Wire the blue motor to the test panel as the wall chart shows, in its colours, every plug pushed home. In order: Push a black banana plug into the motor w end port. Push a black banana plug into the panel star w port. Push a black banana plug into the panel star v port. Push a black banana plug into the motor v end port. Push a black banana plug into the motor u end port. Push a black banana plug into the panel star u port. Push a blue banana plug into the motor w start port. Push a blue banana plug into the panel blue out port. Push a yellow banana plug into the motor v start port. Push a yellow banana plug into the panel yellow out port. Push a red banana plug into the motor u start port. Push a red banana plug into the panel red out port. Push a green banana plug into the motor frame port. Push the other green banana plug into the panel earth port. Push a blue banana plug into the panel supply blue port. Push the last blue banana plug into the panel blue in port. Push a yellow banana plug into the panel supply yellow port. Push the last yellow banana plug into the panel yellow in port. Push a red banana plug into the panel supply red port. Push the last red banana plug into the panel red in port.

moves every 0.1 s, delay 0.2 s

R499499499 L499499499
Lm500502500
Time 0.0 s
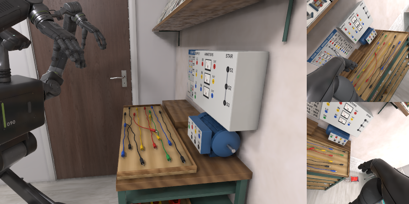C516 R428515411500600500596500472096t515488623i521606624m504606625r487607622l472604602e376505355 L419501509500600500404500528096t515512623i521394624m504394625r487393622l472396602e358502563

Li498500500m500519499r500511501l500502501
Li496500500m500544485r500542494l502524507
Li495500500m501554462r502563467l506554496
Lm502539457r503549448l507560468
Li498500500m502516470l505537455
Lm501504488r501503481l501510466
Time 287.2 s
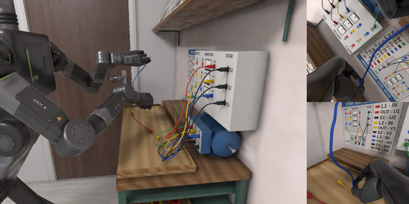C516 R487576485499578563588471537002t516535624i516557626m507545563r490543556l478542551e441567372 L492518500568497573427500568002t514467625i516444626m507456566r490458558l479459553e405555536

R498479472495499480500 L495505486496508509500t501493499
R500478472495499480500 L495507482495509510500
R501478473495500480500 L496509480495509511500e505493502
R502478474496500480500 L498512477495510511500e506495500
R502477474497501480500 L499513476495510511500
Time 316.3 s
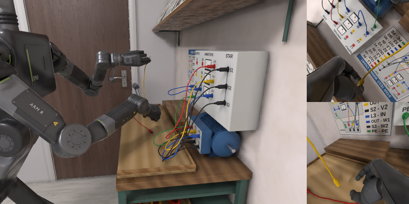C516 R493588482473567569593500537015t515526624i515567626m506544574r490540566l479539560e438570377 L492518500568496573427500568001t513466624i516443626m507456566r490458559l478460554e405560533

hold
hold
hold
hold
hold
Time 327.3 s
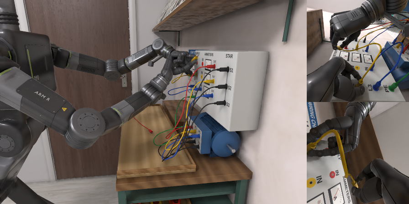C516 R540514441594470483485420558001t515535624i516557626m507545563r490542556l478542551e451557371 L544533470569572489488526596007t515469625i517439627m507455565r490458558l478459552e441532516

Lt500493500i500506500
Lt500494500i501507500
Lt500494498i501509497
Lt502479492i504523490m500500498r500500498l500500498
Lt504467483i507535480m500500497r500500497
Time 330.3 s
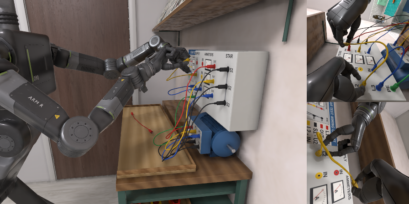C516 R530516441599507485516435574001t515535624i516557626m507545563r490543556l478542551e449559364 L538528471570571491487525596009t516470624i516436625m507456566r490459559l478460553e437532523

R492512505494491517500e509486490 L471513510505485492500m499500502l500500502
R496512505495489516500e509485488 L475518514505483491500r500500502
R499512505495487515500e510481485 L480522516505483491500m500500502r500500502l500500502
R503512505495485515500 L486526518505482491500m500500502
R506512505495485514500 L492526518506482491500m500500502
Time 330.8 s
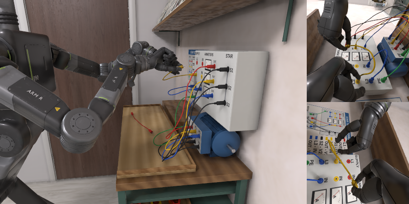C516 R526523445594534496521450584001t515535624i516557626m507545563r490543556l478542551e454551358 L525533477577562514467521592009t515471624i515435626m506457571r490459565l478460558e423541534

R509511505495484513500 L498528518506482491500m500500502l501500501
R512509505495484512500 L503528518506483490500m500500502
R514507504494484512500 L509527517506483490500m500499502
R515505503494484513500 L514525515506482491500
R516503502494484513500 L517521511507482491500
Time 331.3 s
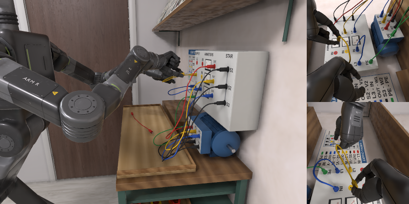C516 R530530449583554515508462592001t515535624i516557626m507545563r490543556l478542551e461535351 L523547488578547542444520581009t515471624i515435626m506457573r490459566l479461559e414556530

R516501501494486512500 L517516507507483491500
R513499501494488510500 L514509503505486492500
R511498502495491508500t502511497r500501500 L510505501503490495500
R510498502497495505500 L505501500502494497500
R511498502
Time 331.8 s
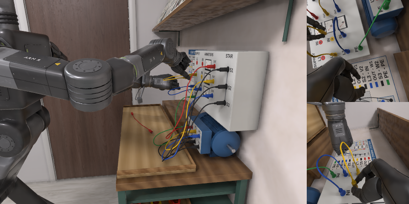C516 R538532450566571526492473596001t515535624i516557626m507545563r490543556l478542551e466519355 L530555493568532566427522565010t515471624i515435626m506456574r490459566l479461559e416567514

R510498501500499501500
R508498501
hold
R500499500
hold
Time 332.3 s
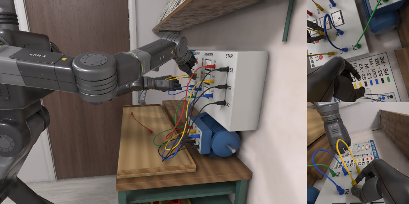C516 R543532451562574527489474596001t516534624i516557626m507545563r490543556l478542551e466518360 L531556494566530569425523562010t515471624i515435626m506456574r490459566l479461559e416568512

hold
R500499499500500499500
R501499500
R503498500500500498500
R503498501501500498500
R504498501
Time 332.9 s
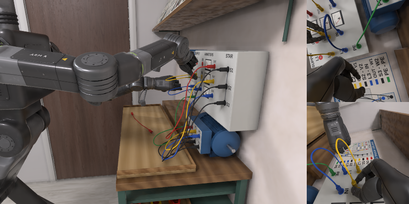C516 R544532451563573527489475596001t516534624i516557626m507545563r490543556l478542551e466518361 L531556494566530568425523563010t515471624i515435626m506456574r490459566l479461559e416568512

R505498501500500499500
R506498500
R505499500
R505499499
R504499499
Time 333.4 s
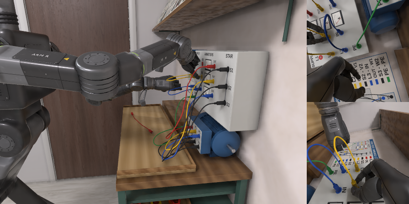C516 R547532452564572527488474596001t516534624i516557626m507545563r490543556l478542551e467518364 L531556494566530568425523563010t515471624i515435626m506456574r490459566l479461559e416568512

R503499499
hold
L499499499
Rt499511497
hold
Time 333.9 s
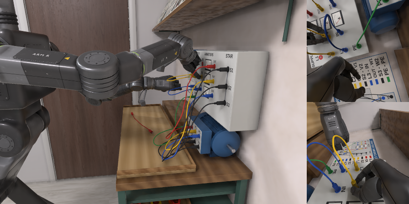C516 R548531452564572527488474596001t517534624i516557626m507545563r490543556l478542551e467518365 L531556494566530568425523563010t515471624i515435626m506456574r490459566l479461559e416568512

Rt499506498i501494498
R500499498t500501500i500501500
R497500498t500499500
R493502497t500498500i500501500
R491503498t500498500i500502500
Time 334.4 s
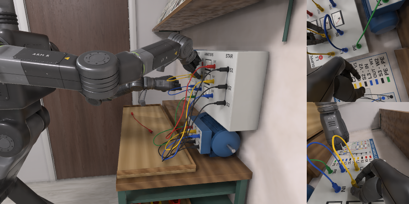C516 R548531452564572527489474596003t517533625i516559626m507545563r490543556l478542551e467518364 L531556494566530568425523563010t515471624i515435626m506456574r490459566l479461559e416568512

R493501498t500497500i499502500
Rt500498500i499503500
Rt500499500
Rt498506500i501493500m499499512r500497510l501497509
Ri501493500
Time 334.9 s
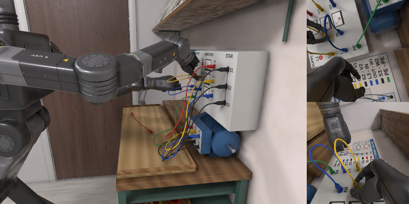C516 R546532451564572527489475596008t517530625i515562626m507545563r490543556l478542551e466519362 L531556494566530568425523563010t515471624i515435626m506456574r490459566l479461559e416568512

Rt499506499i501492499
Rt500507498i501490497m500500502
Rt502522492i504476490m500500498r500500498l500501498
Rt504534483i507464480m500500497r500500497l501500497
R501499499t505538480i508461476m500500497r500500497l501500497
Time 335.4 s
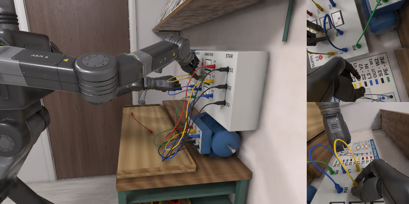C516 R546532452564572527488474596001t515535625i516557626m506543574r490540565l479539559e466519362 L531556494566530568425523563010t515471624i515435626m506456574r490459566l479461559e416568512

R504499498i507461476m500500497r500500497l501500497
R507498497m500500497r500500497
R510498496t506536481m500500497r500500497l500500498
R513499495m500500497r500501497l500500498
R514499494
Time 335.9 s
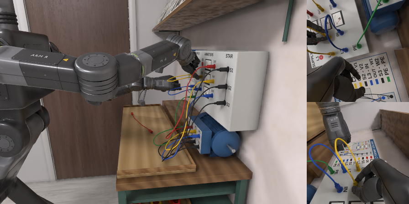C516 R547532452564572527488474596000t516537624i517557626m506544569r490540560l479539555e467519364 L531556494566530569425523562010t515471624i515435626m506456574r490459566l479461559e416568512

R513499495m501500497r500501498l500501498
R512499495
R508500496t503536481m500500497r500501498
R502500498
R500500499m500501498l500501499
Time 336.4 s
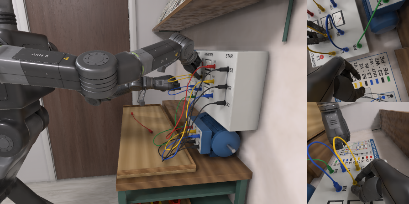C516 R548532452563572528487475596000t517537624i517557626m507544564r490541557l479540552e467518366 L530555494566530568425523563010t515471624i515435626m506456574r490459566l479461559e416568512

R501500499r499501499
R501499499
hold
hold
Rt504528487i506468484 L495499500499498502500t500501500i499499500
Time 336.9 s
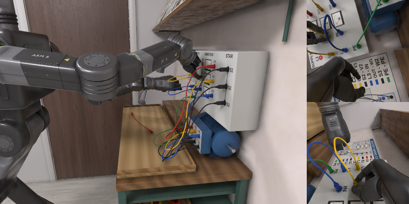C516 R547532452564572527488474596000t516537624i516557626m507545563r490542556l478541551e467519365 L531556494566530568425523563010t515471624i515435626m506456574r490459566l479461559e416568512

Rt501510497i501489496 L488499501497495504500
R500498498t500499500i500501500 L477501504495491508500
R498497497i500501500 L468503507494489511500
R493493496501501500500t500499500i500501500 L459507512494488514500
R488489495502502501500 L454509518494487515500
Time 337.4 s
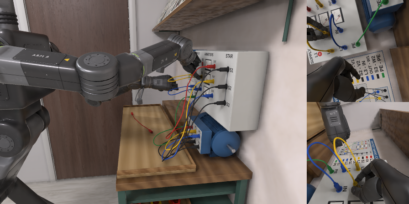C516 R547532452564572527488475596002t516535624i516560627m507545563r490542556l478541551e467519364 L523557495556540572417519553011t515472624i515434626m506456575r490459566l479461559e415569511

R482488494505504502500t500497499i500502499 L451512522494486516500
R479493495508507504500t500492500i500509499m500500502r500498503l500499503e496503476 L452513524495486516500
R478500496512509503500i499509499m500499507r500498506 L454516525495485515500
R476504496516510502500i499505500m500499505r501498506l501497504 L455519527495484513500
R471507497518509501500m499500506r500500502l501499504 L456521528495482510500
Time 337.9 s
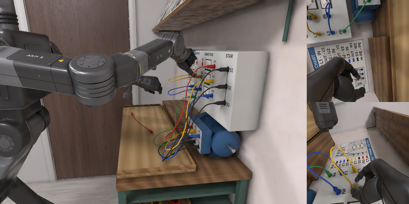C516 R540529450564571528498464593012t515528624i516567626m507544565r490541559l478540553e465520354 L499564506526559577405500532011t515472624i515434626m506456575r490459566l479461559e408572514

R467508497518508501500i500499500r500500502l501500504 L457523528496481507500
R465509498517507504500m500501503r500500502 L458525528496481502500
R466509497517506508500m500500502l500500502 L460528527496481497500
R467510497515505512500m500500502r500500502 L463531525496481493500
R468511496513504515500m500500502r500500502l500500501 L468533522496481491500
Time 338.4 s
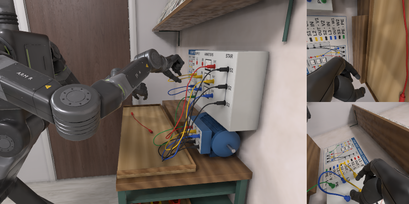C516 R524533449564565540513439578014t515526624i515568626m506544572r490540564l479539558e457540344 L477577519498567575400495503011t515472624i515434626m506456575r490459566l479461559e393577516

R468512497511503517500m500500502r500500502 L477531517495483492500
R469512497509503518500 L486527511495485493500
R469513497507503518500 L493518505496488496500
R469514497506502519500 L497511501498493498500
R469515498506502520500 L499504500499497499500
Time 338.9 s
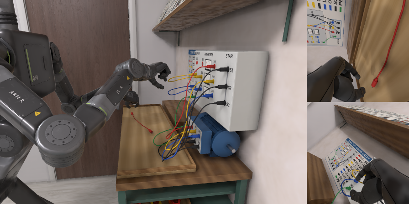C516 R508540447547573549537433565014t515526624i515568626m506544574r490540566l478539559e448554343 L466592527487573567403506475011t515472624i515434626m506456575r490459566l479461559e379582512

R470515498506502520500
R470515498505503520500
R470516498505503520500
R471517498505503520500
R472519498504503520500
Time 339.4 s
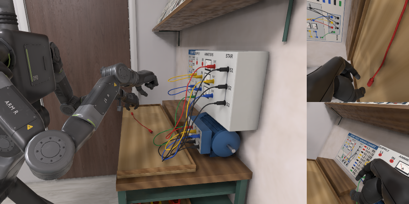C516 R492548446522580555561445556014t515526624i515568626m506544574r490540566l478539559e440563343 L466593527486574566404506472011t515472624i515434626m506456575r490459566l479461559e379582511

R473521498504503520500
R474522498504503520500
R475524498504504521500
R478524498504504520500
R482523499504504520500
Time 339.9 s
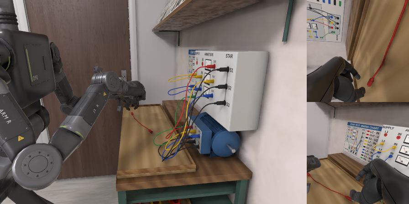C516 R477559446497580560581466549014t515526624i515568626m506544574r490540566l478539559e431570343 L466593527486574566404506472011t515472624i515434626m506456575r490459566l479461559e379582511

R486522499503505519500
R491521498504505519500
R494519498504505518500
R497515499503505514500
R498509499502504510500
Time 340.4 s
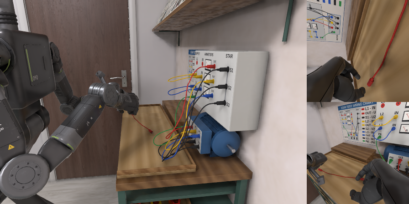C516 R470570445477571567591492540014t515526624i515568626m506544574r490540566l478539559e423575343 L466593527486574566404506472011t515472624i515434626m506456575r490459566l479461559e379582511

R499505499
R500501499501500502500
hold
hold
hold
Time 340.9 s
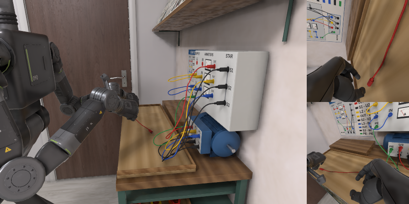C516 R469573445472567569593500537014t515526624i515568626m506544574r490540566l478539559e421577343 L466593527486574566404506472011t515472624i515434626m506456575r490459566l479461559e379582511

hold
hold
R501500500
L501499500
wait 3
L499506501
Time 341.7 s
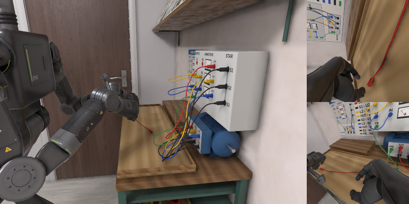C516 R470573445473567569593500537014t515526624i515568626m506544574r490540566l478539559e422577344 L466593527486574566404506472011t515472624i515434626m506456575r490459566l479461559e379582511

L499513502500501500500
L498518503
L499517502
L500513501
L500509499
hold
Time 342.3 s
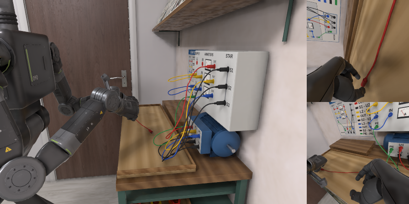C516 R470573445473567569593500537014t515526624i515568626m506544574r490540566l478539559e422577344 L466600528486574566404506473011t515472624i515434626m506456575r490459566l479461559e376582511

hold
Lt504501501
Lt504496501i501506500
Lt503496501
Lt503494500i501506500
Lt503493500i501507500
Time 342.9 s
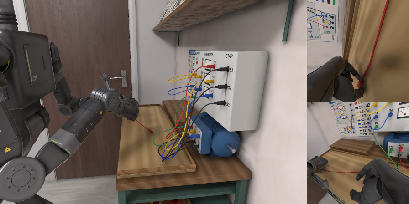C516 R469573445473567569593500537014t515526624i515568626m506544574r490540566l478539559e422577344 L466601528486574566404506473008t512470625i515437626m506456575r490459566l479461559e376583511

Lt503492499i501507499
Lt503493499i501508499
Lt503496499i501507498
Lt503492498i502511497m500500498r500500498l500500499
Lt503488496i502514495m500500497r500500497l500500497
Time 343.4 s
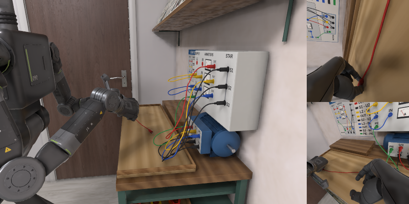C516 R469573445473567569593500537014t515526624i515568626m506544574r490540566l478539559e422577344 L466601528487574566404507473001t512465625i516441627m506456575r490459566l479461559e375583511

Lm500500497
Lt503488496i502514495m500500497r500500497l501500497
Lm500500497r500500497
L499498499m500500497l500500498
L500491497t503488497m500500497r500500497l500500498
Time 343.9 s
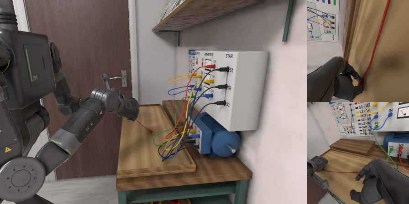C516 R469573445473567569593500537014t515526624i515568626m506544574r490540566l478539559e422577344 L466601528487574566404507473000t513465624i516442626m506456570r491460562l479460556e375583511

L501484496
L502480495t502491498i502510497m500500497r499499497l500499498
L501484495t501493498i501507498m500500497r499499499e508498503
Lm500500499r499499500l500499500e505499503
Lm500500501r500499501l500500501
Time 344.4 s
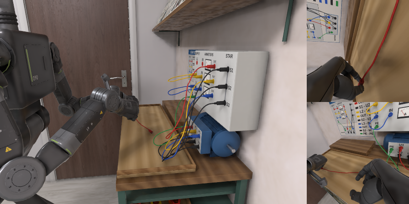C516 R470573445473567569593500537014t515526624i515568626m506544574r490540566l478539559e422577344 L466595527487574566404507473001t513465625i516443626m506456566r490459558l479460553e378582511

Lm500500502
hold
hold
L500495499502503500500t501492498i501508498r500500501l501500501
L500491498505506499500t501491498
L500484497509509498500
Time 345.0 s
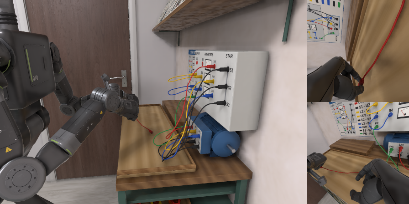C516 R470573445473567569593500537014t515526624i515568626m506544574r490540566l478539559e422577344 L466594526487574566404506473001t513466625i516443626m506456567r490458559l478460554e378582512

L500478496512512498500i502509497m500500499r500500499l500500499
L502471494514514498500
L504467491515515497500
L507465489515515497500
L510465487515515497500
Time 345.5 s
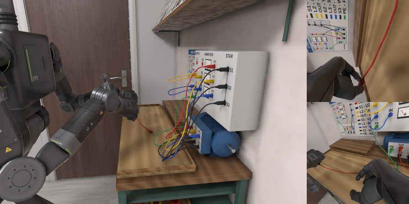C516 R469573445473567569593500537014t515526624i515568626m506544574r490540566l478539559e422577344 L467584525503561579401512494001t513466625i517443626m507456566r490458559l479460553e375579519

L512466485514515497500
L514467483514515497500
L514469482514515498500
L515469482515515497500e513487515
L516470482515515497500t502490497
